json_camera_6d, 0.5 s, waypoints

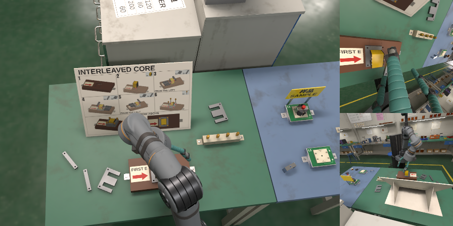R 12 169 1219, 38 42 83, 47 -86 22, 98. Base. Camera 2088, 5 -45 -89
{"arm": {"position": [0.012, 0.169, 1.219], "rotation": [-0.797, -0.305, 0.521, 0.470, -0.855, 0.218], "gripper": 0.098}, "base": [0.000, 0.000, 0.000]}

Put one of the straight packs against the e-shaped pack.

{"arm": {"position": [0.023, 0.194, 1.261], "rotation": [-0.855, -0.213, 0.473, 0.354, -0.906, 0.231], "gripper": 0.086}, "base": [0.000, 0.000, -0.001]}
